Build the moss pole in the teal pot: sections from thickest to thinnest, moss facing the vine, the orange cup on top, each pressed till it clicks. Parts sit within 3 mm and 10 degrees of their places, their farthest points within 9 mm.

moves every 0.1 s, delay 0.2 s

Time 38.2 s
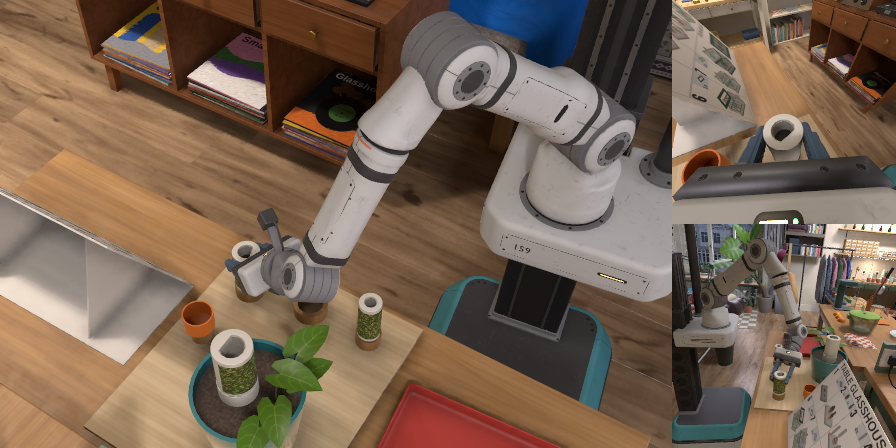C549 R463764461449557564577499563047e536652449

R500468499500498500500
R499466498500495500500
R497470495500490499500
R497476493500486498500
R496482491500483497500
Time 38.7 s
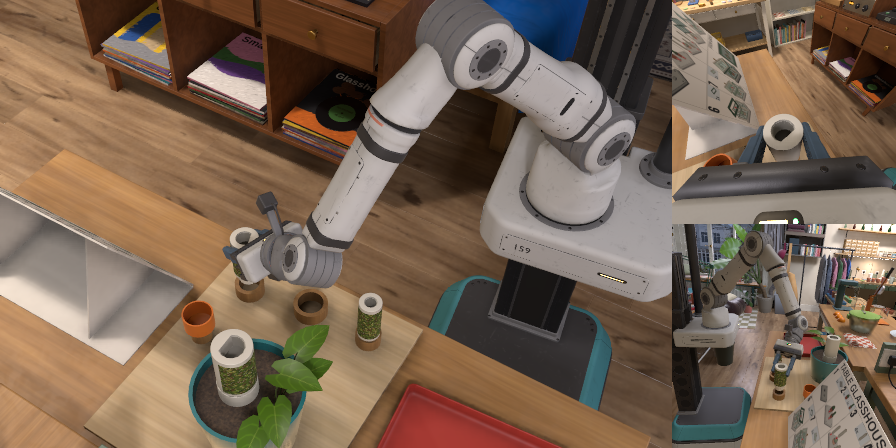C549 R462754461447557562575499566047e542645452

R496484490500482497500
R496486490500482497500
R497486490499482496500
R497487491499481496500
R497486491499481496500
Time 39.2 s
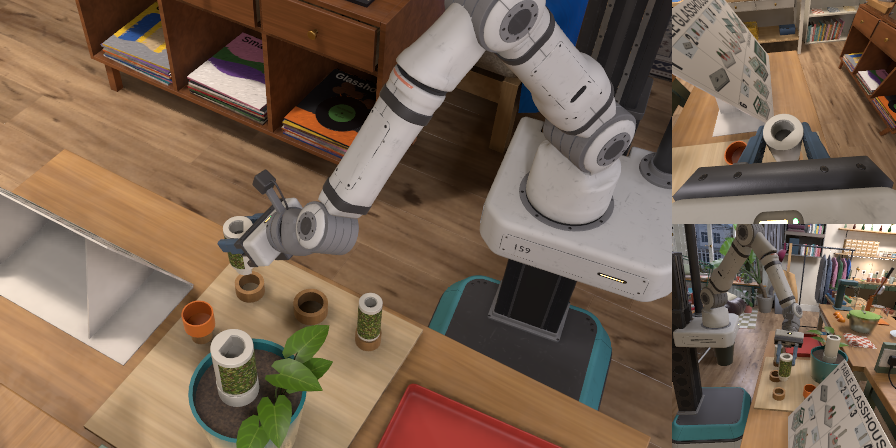C549 R460744456434560545554496584047e550636458

R497487490499481496500
R497486489499482496500
R498487490499482496500
R498486490499481496500
R497486490500480496500
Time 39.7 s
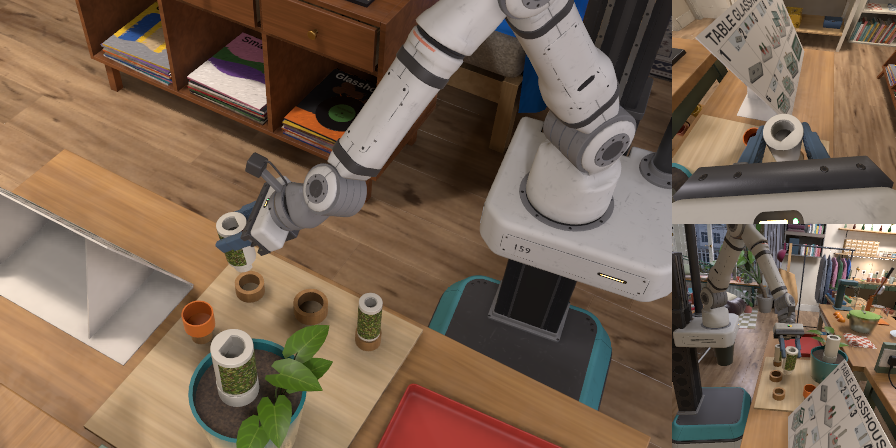C549 R459738451428566521523494597047e557629466

R498486490500480496500
R498486489499480497500
R499486489498480498500
R498486490498480498500
R499486490498480498500
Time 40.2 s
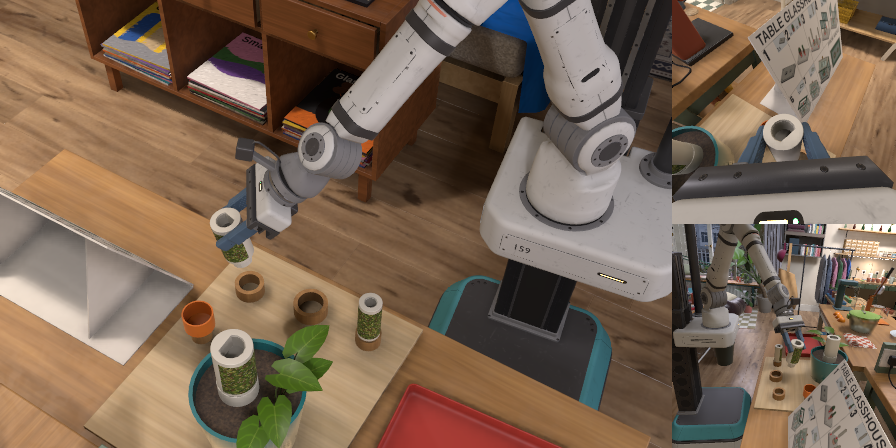C549 R458731446430571496489495599047e562625472

R499486489497480499500
R499485489497480500500
R499484490496480502500
R499485490496480502500
R499485490495480502500
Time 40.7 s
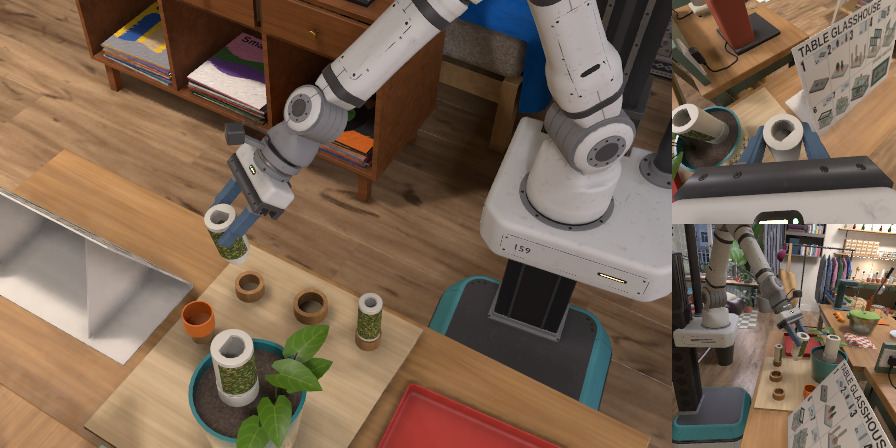C549 R457724440438572469455500589047e564623478

R500486489495480502500
R500485490495481503500
R501485491495481503500
R501485490496480503500
R500485491496480503500
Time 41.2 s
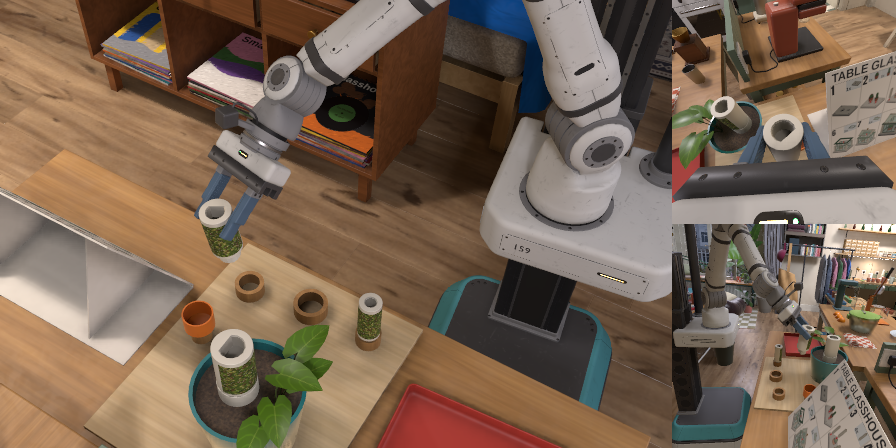C549 R457717435451566444427504568047e561624481

R500485491496480503500
R501485491496481503500
R501486491497481504500
R502487492498482504500
R501490495499486503500
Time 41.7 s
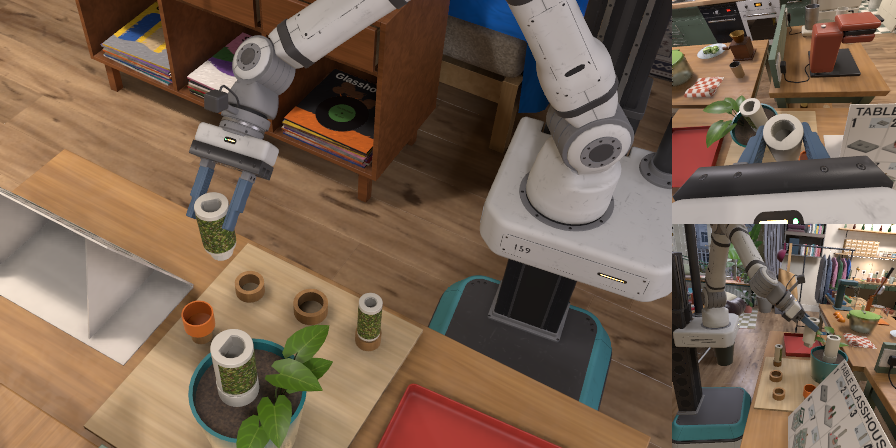C549 R458709430471560425408503539047e555627483

R501493497500491501500
R501496498500495500500
hold
R500499500
hold
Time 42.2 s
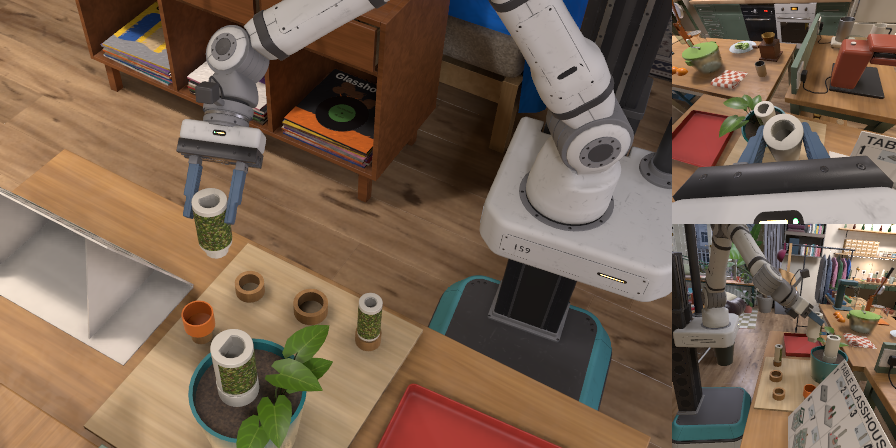C549 R458705428485558420402500518047e550630483

hold
R502500490500496500500
R505500480500491500500
R508500467500487499500
R511500460500484499500
R512500456500482500500
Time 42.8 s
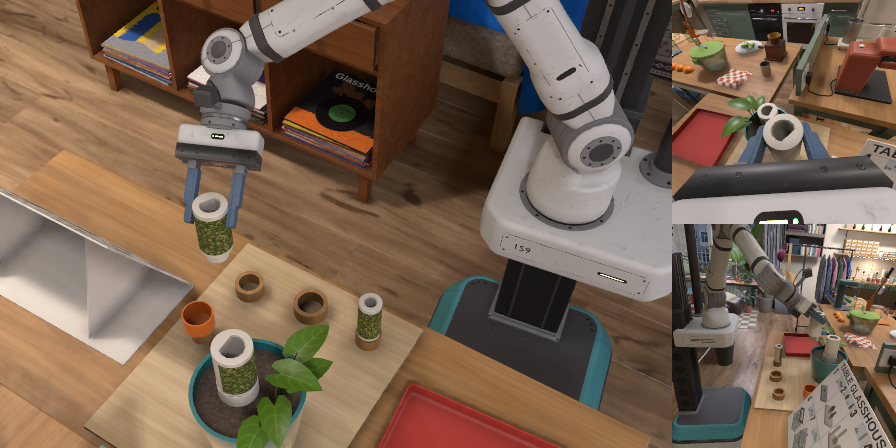C549 R459705424490557419401500512047e548632482

R512500456500482500500
R511500457499482500500
R511500459499483500500
R509504464499486500500
R508508472500489500500
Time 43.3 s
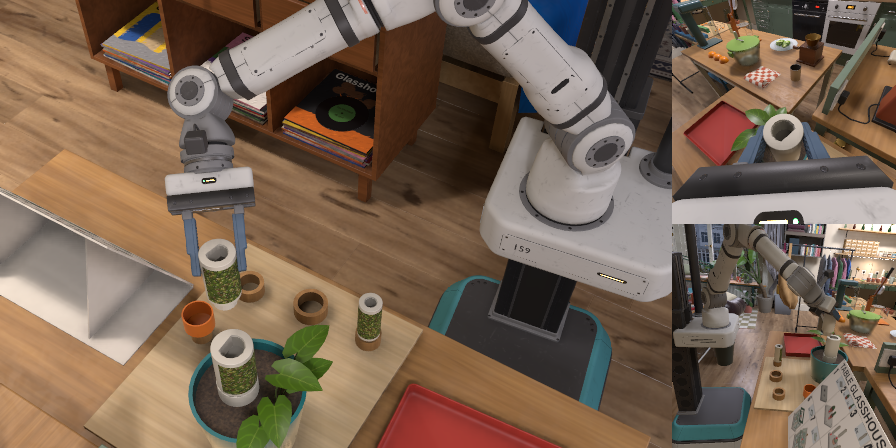C549 R465705403515558420402501482047e540639472

R505512485
R501513495
R500513500
R500512500
R500508500
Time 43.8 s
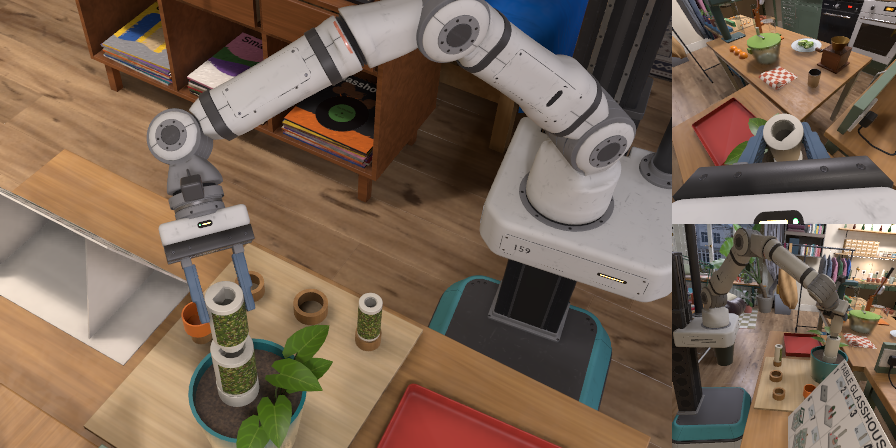C549 R468709391528557423406501466047e535646465

R500503500500499500500
hold
hold
R500503501
R500507501
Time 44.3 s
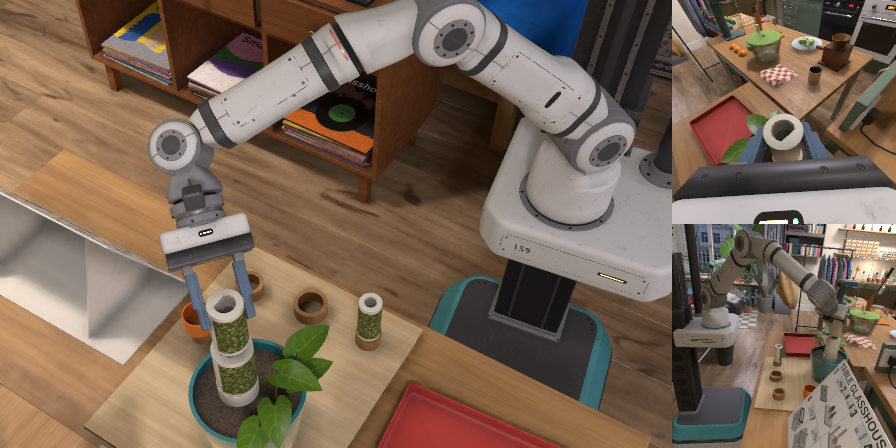C549 R468713391529557423406501466047e534647464

R500510500
R500510500
R500510500501500500500
R500511501502500499500
R500515501
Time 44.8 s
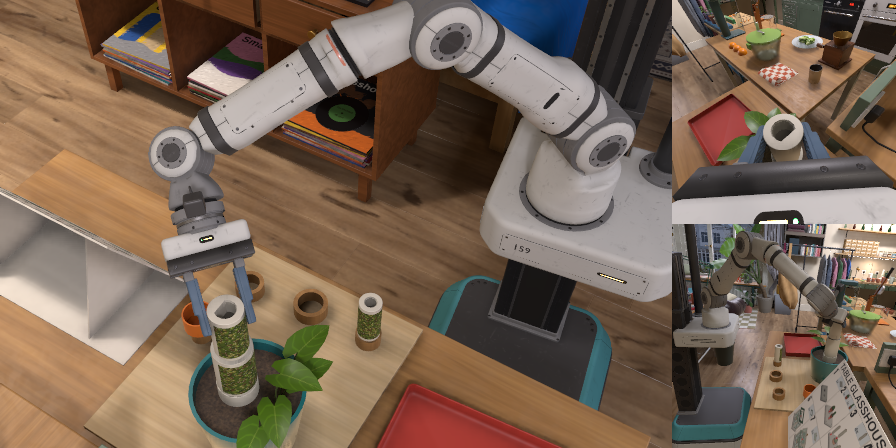C549 R468716391529557423406501466047e533648464

R500518501503500498500
R500520501
R500518501
R500512500502500499500
R500505500
